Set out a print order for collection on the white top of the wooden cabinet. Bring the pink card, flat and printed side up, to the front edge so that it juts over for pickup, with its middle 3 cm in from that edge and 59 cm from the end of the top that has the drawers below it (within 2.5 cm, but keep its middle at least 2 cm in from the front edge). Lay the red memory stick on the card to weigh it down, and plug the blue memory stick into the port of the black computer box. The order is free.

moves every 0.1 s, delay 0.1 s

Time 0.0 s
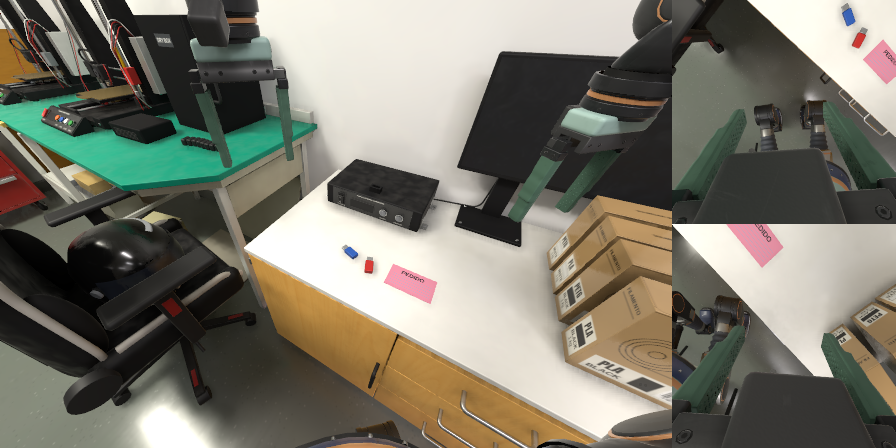C541 R577557321500600501597500524080e614510260 L469543334500600500597500525080e441499271

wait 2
R501501500500501501500
R504502500500504501500
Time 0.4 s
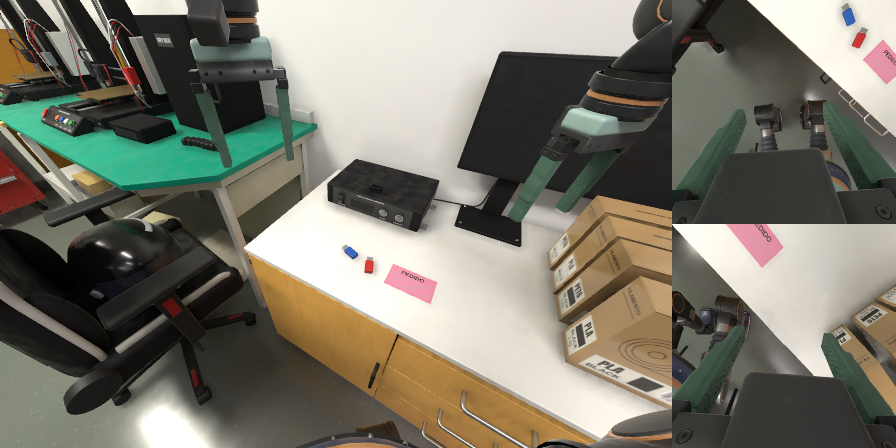C541 R577557321500600501597500524080e614510260 L469543334500600500597500525080e441500271

R506504501501506502500
R508505501501508503500
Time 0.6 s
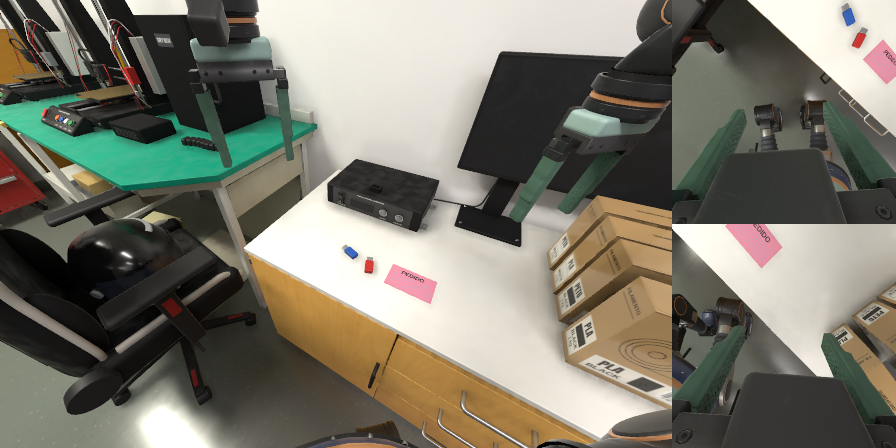C541 R578557321498600501598501519080e615511259 L469543334500600500597500525080e441500271

R509507501501510504500e507509493
R510509502500512505500e508510493
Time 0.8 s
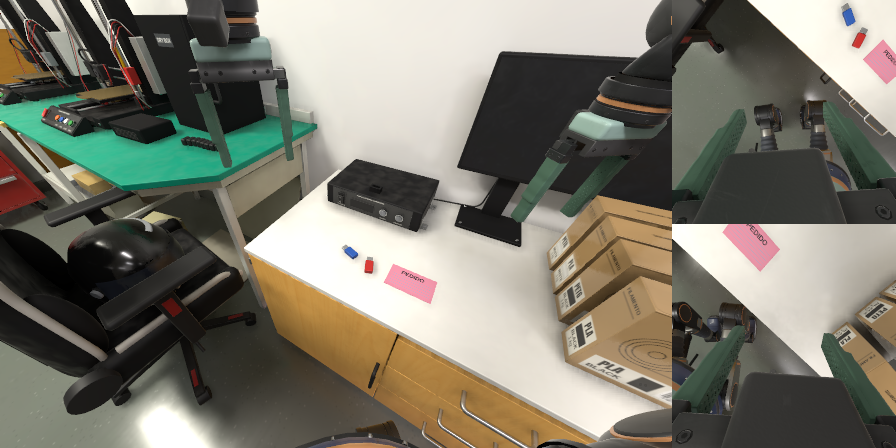C541 R580558321496600502599503514080e616513259 L469543334500600500597500525080e441499271

R511512502500513506500e509514493
R511514502500515507500e510518493
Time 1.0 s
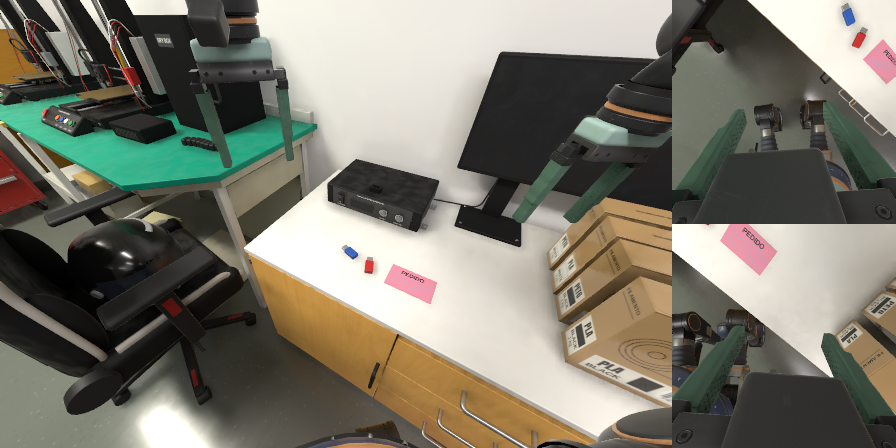C541 R582561322492600503600508504080e618515257 L469543334500600500597500525080e441500271

R510516503500516507500e511520494
R507519503499517508500e511523496
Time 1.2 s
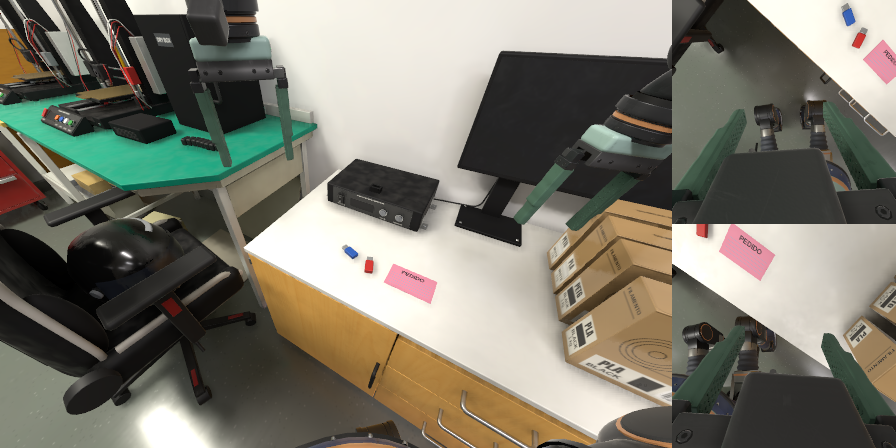C541 R585564322486599505598515490080e621521255 L469543334500600500597500525080e441500271

R504522504498517509500e510525498
R501524506497517509500e509526500
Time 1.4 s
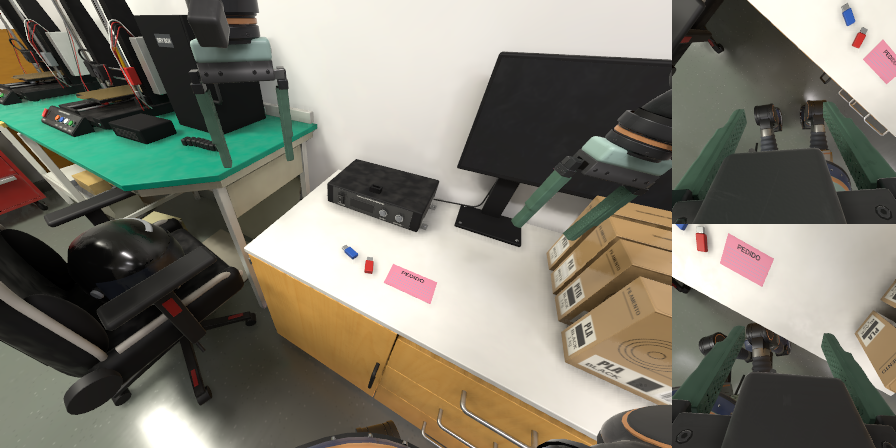C541 R586568323481598506596520480080e622524255 L469543334500600500597500525080e441499271

R498526507496516509500e508527503
R493527508495516509500e506528507
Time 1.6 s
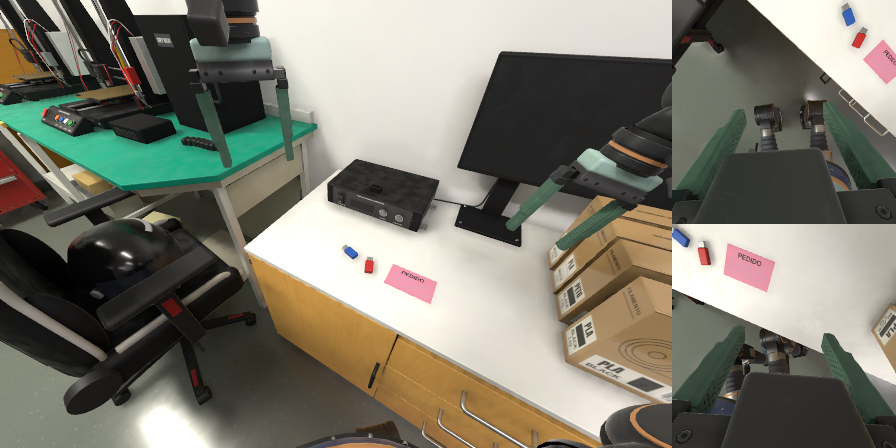C541 R587573324475597506591526467080e624529255 L469543334500600500597500525080e441500271

R487527509494515509500e505528508
R482527510494514508500e503527511
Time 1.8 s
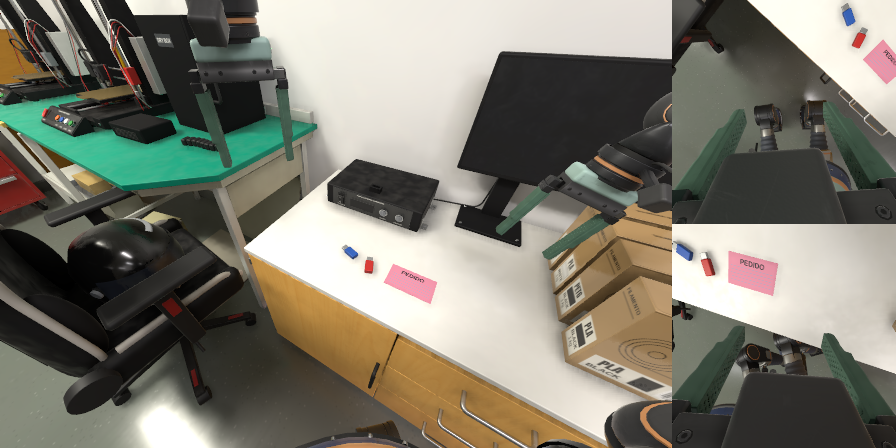C541 R585579326468595506584531455080e626535256 L469543334500600500597500525080e441499271

R478526510494513507500e501526515
R475525510493511506500e499523519
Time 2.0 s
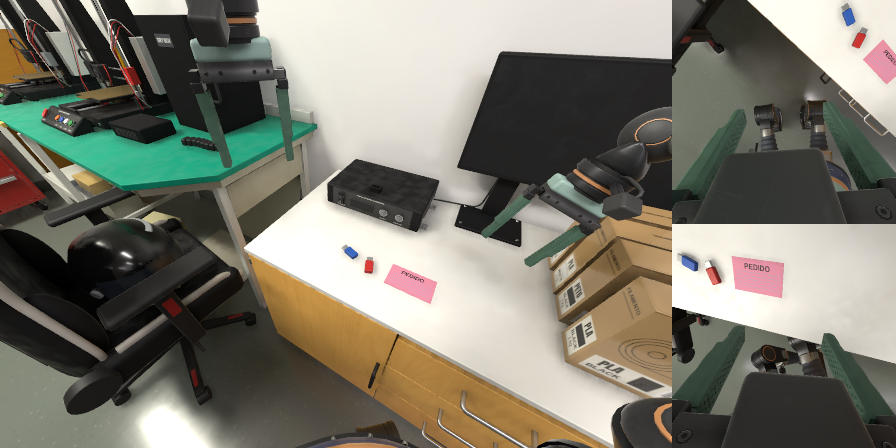C541 R581585328463593505577534445080e626541259 L469543334500600500597500525080e441499271

R472524509492510504500e496519523
R472523508491509501500e493517524
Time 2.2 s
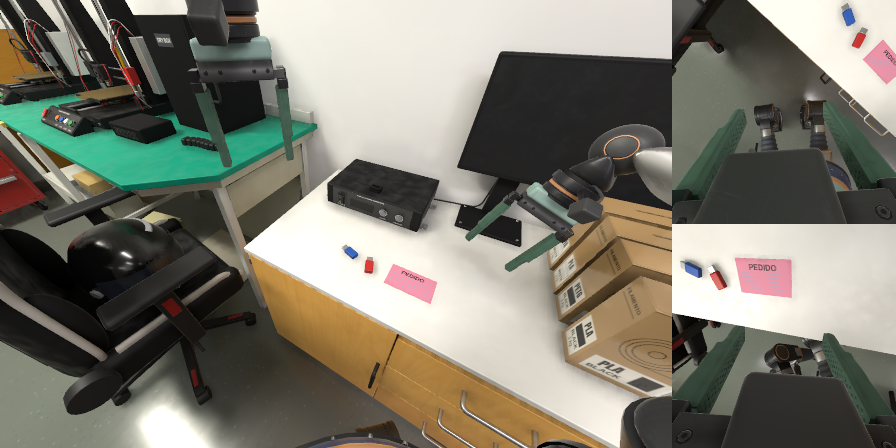C541 R575591330459591503570534437080e626546263 L469543334500600500597500525080e441500271

R471522507491508500500e492515527
R472520507492507498500e490508526 Le499498500
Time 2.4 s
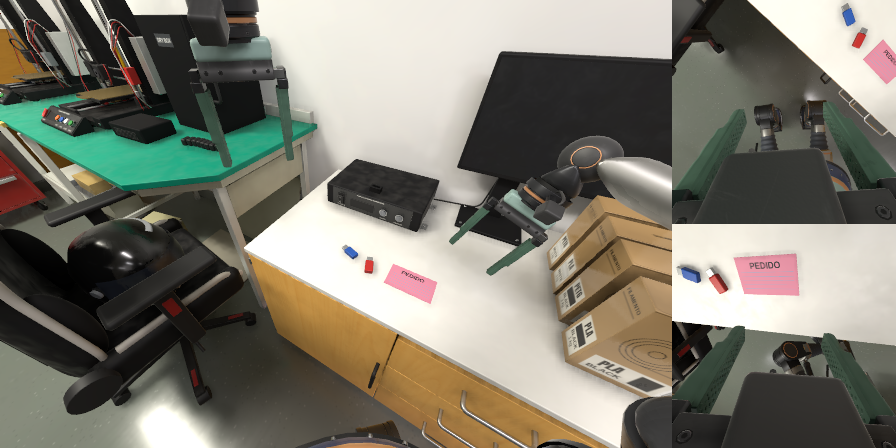C541 R569596332458591499566529431080e624550268 L469543334500600500597500525080e441500271

R473517506493507496500e489502526 Le500501500
R474514506494507493500e488498528
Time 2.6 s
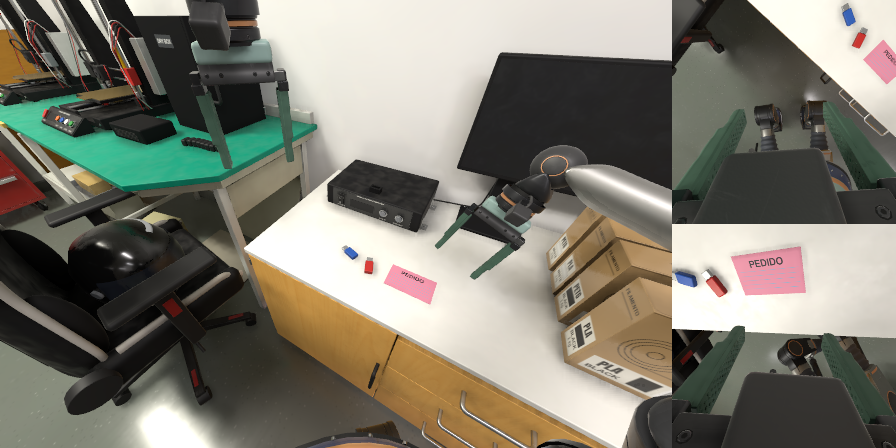C541 R564601334459591496562524426080e622553274 L469543334500600500597500525080e441499271

R477513506495506492500e486495526 Le500500500
R482511505497506492500e487492523 Le500501500
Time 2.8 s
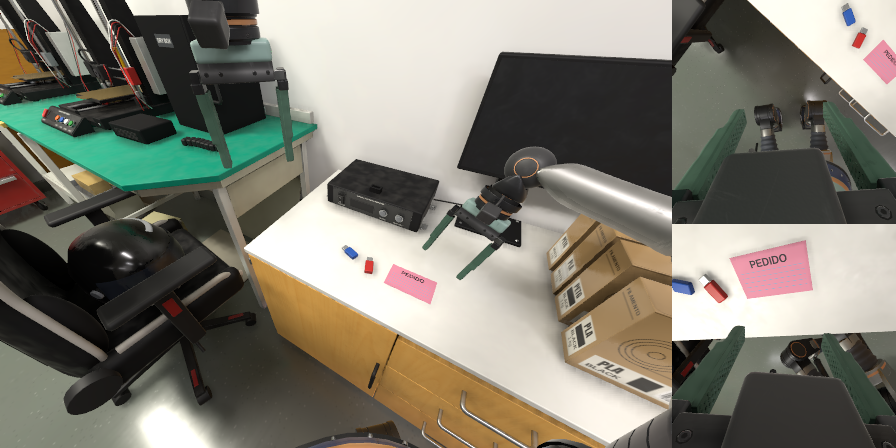C541 R558604335464593493560517422080e620553280 L469543334500600500597500525080e441500271

R486508506498506491500e486490520
R490506507499506490500e486487518
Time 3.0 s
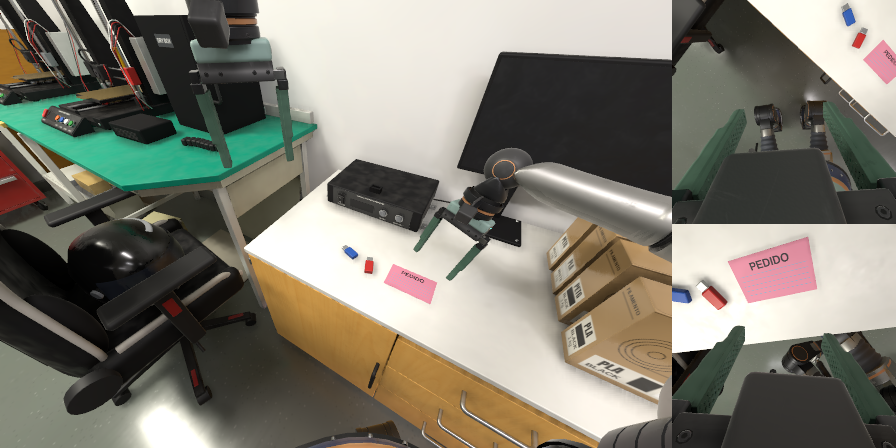C541 R554606336469595492557512419080e617551285 L469543334500600500597500525080e441499271

R493505507500506490500e487484516
R498503507501506490500e488484513
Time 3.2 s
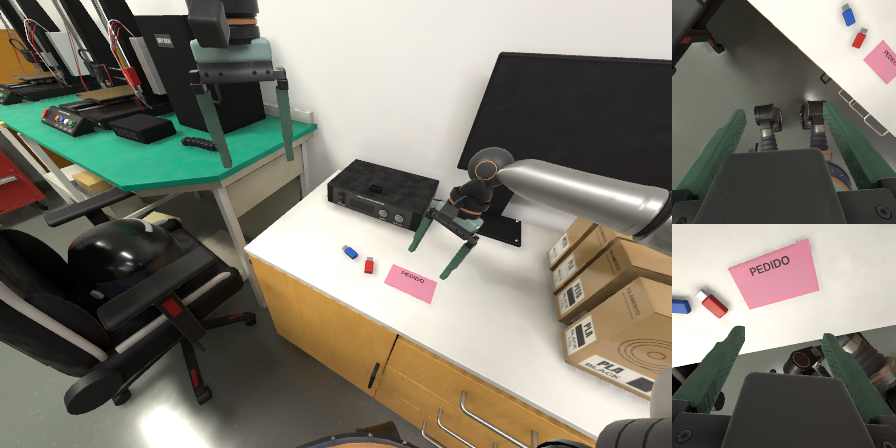C541 R552607338476597492554507416080e614548289 L469543334500600500597500525080e441499271

R500502507502506490500e489485511
R502501507502506491500e490485509
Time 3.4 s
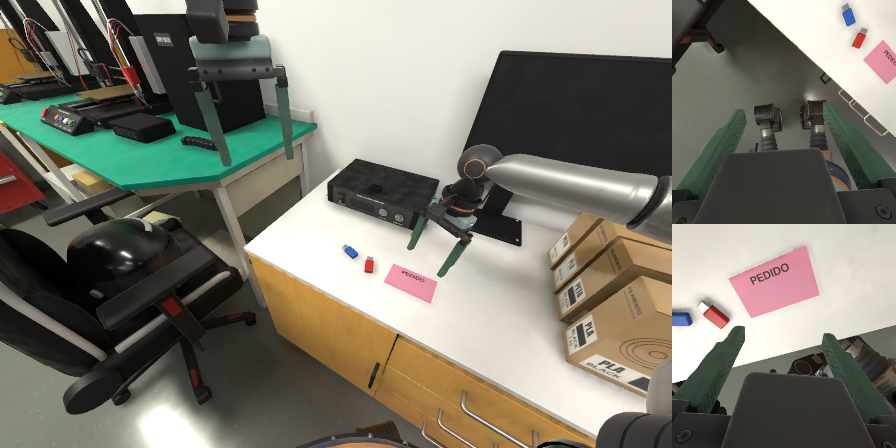C541 R551607339483598494551503414080e611544292 L469542334500600500597500525080e442500271

R504500507503506491500e491485507
R505498507503505492500e492488506
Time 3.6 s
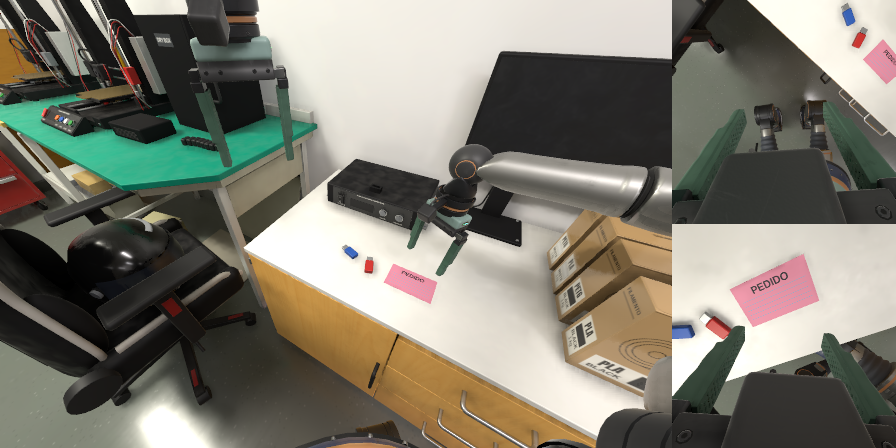C541 R552608341489599496547501412080e609541294 L469543334500600500597500525080e441500271

R504498506502504494500e494490504
R504498505502504495500e494489503
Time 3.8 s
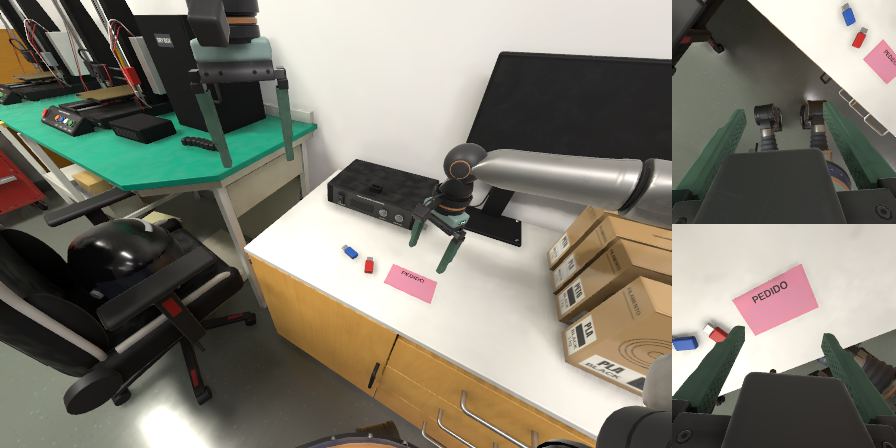C541 R553608342495600498544500410080e607538295 L469543334500600500597500525080e441500271

R504499503502503496500
R503499502501502497500
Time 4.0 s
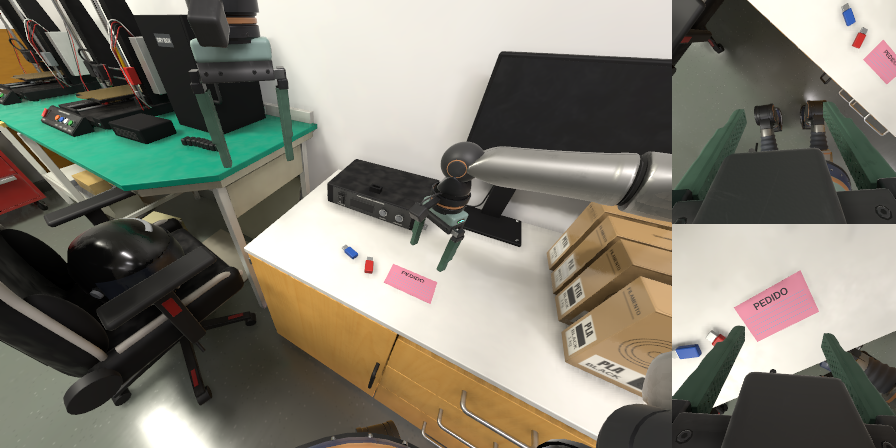C541 R554607343498600499541500409080e606536296 L469543334500600500597500525080e441500271

hold
hold
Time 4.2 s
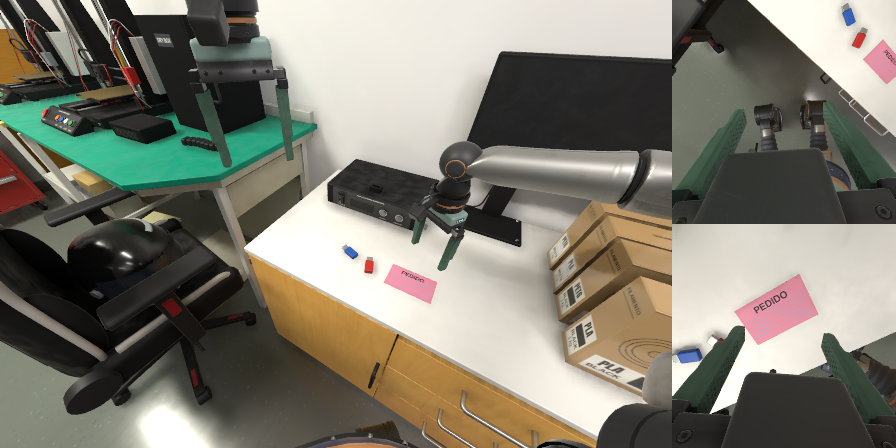C541 R554607343500600500540500408080e605535296 L469543334500600500597500525080e441500271

hold
R500502500 L500502500
R500507500e500506500 L500507500e500507500
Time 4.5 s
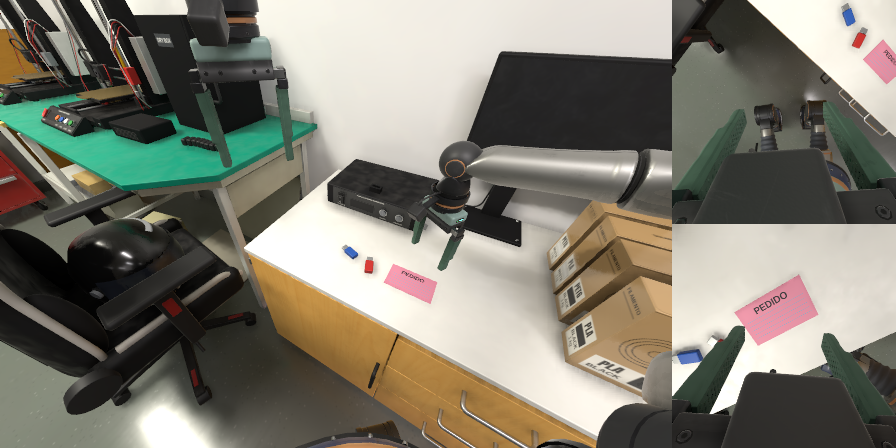C541 R554607343500600500540500408080e605535297 L469543334500600500597500525080e441500271

R500515500e500514500 L500515500e501516500
R500522500e500521500 L500522500e500521500
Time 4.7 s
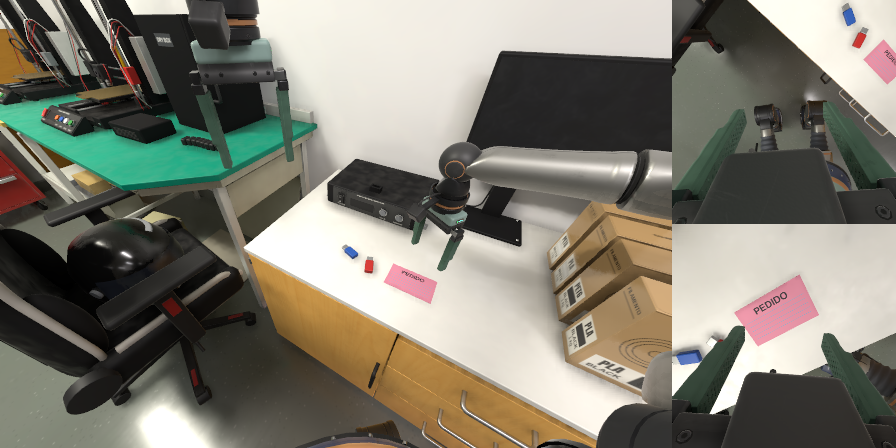C541 R554607343500600500540500408080e605535297 L469543334500600500597500525080e441500271

R500527500e500523500 L500527500e498521499
R500525500e500522500 L500525500e498521500
